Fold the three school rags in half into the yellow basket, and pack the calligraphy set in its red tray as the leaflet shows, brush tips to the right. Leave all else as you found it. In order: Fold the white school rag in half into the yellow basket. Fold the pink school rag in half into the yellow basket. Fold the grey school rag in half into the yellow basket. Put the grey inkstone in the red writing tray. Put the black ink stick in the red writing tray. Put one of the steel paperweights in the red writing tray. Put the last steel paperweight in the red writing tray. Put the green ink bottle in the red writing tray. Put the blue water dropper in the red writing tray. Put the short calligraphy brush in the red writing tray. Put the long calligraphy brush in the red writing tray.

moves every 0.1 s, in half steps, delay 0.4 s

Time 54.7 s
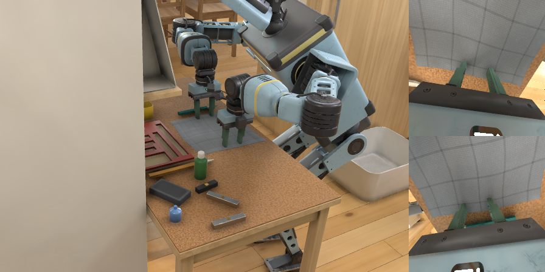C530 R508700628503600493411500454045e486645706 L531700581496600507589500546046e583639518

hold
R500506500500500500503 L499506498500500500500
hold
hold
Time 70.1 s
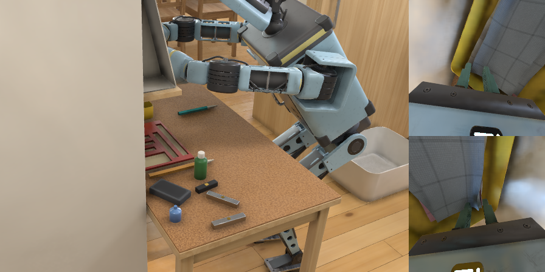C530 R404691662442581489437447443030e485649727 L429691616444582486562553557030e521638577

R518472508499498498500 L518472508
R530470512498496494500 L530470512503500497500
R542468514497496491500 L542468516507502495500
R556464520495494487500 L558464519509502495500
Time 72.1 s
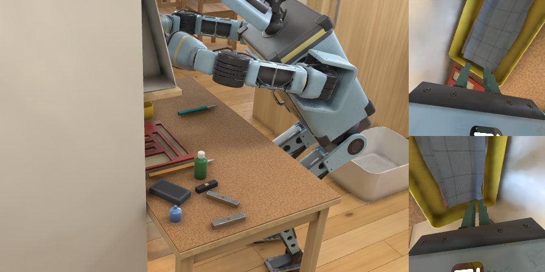C530 R410682663448584485436451441009e485645730 L445678622447585491565547559030e526629569

R490534495501502497500
R492536495503500497500
R494536496503500497500
R497530497501500497500
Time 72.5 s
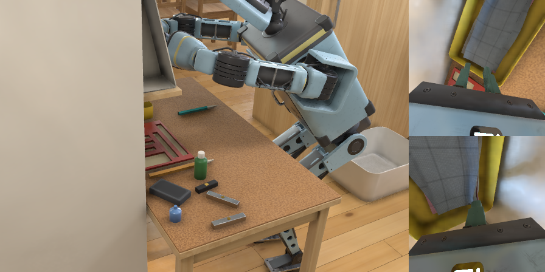C530 R404686661447583487436450442000e485647725 L445678622447585491565547559030e525629569

R497520499501500497500
hold
R500496500
R503484501499500503500
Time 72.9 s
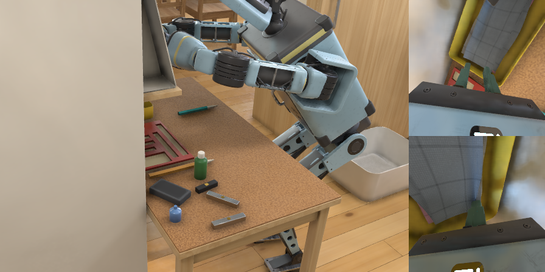C530 R403695660449585489435453441000e485650721 L445678622447585491565547559030e526629569

R503476503497500503500
R506468504
R508464504499500503500
R505476502
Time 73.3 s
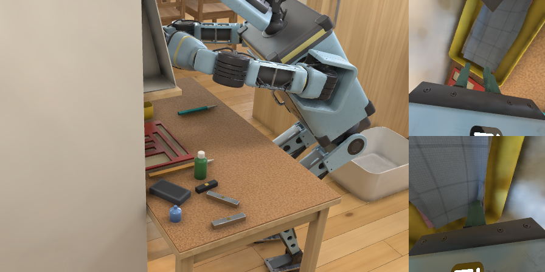C530 R403695660449585489434453441000e485650721 L445678622447585491565547559030e526629569

R501492502
hold
hold
R510484505499500498500 L527494481502500499503e517486470
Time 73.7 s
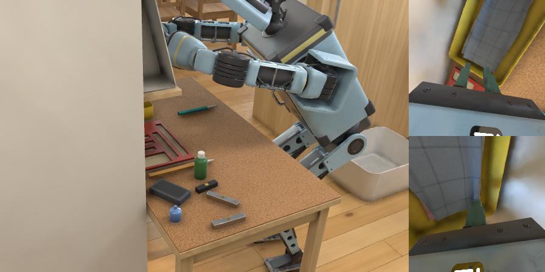C530 R404688660447584488436451441000e485647724 L445678622447585491565547559030e526629569

R522468509499502498500e501476521 L554488463504500500506
R530462512501504497500 L566484454506498500500
R530466512 L564488455506498500504
R531474514499502496500 L559488452506498500500
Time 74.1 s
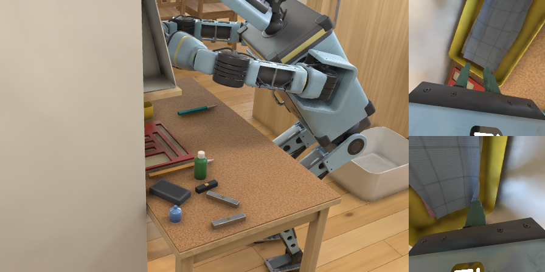C530 R405687661448584487435451442000e485647725 L447677620448585492566546560033e527628566

R535478515500502496510 L558490449506498500503
R544482514502504493507 L557490447506500500500
R550486513500504489509 L554490446506500500503
R557488515500504489500 L552492444506498498500e558502444
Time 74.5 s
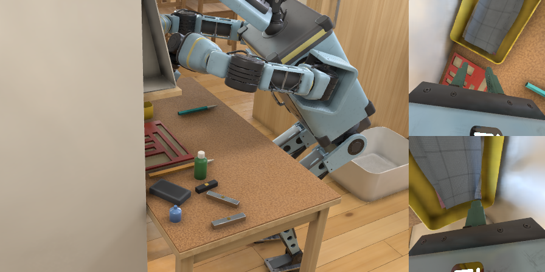C530 R411679664449585488433452443000e486642731 L461674610447585495564544563040e537626551

R566490518500506489505 L549494443506498498504e563500447
R575490517502506489500 L547496442506498500500
R578492516502504489504 L545498438508498499504
R580490515500504489500 L543498433512496498500
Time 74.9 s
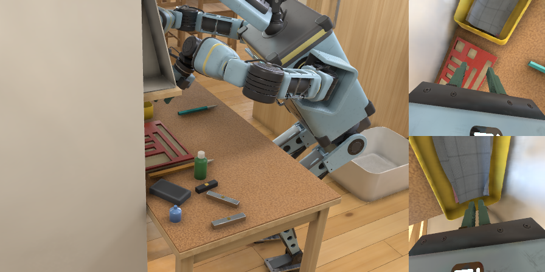C530 R422676667454588490429457445009e487639737 L473672598447585499564541565046e549627537

R583492516500504489504 L542500429513494495504
R583492516502504489500 L541500427513494495500
R580494513501504487505 L542500423516492496504
R573494513501506487500 L543500420516492496500e586522472
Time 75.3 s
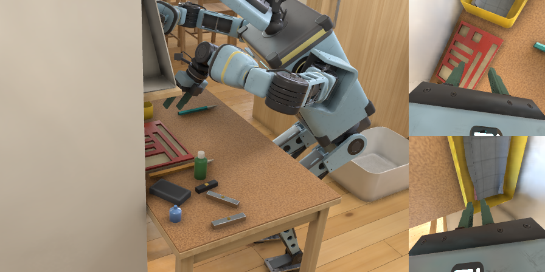C530 R439674670460592492424463447018e489638745 L483671584447585503563536569054e565630526

R568496511502506489504 L542498418516492496504
R559496510502504489500 L540498417515492494500
R548498508500504489504 L538500418515492494504
R534498505500504489500e502492506 L534500419516492496500
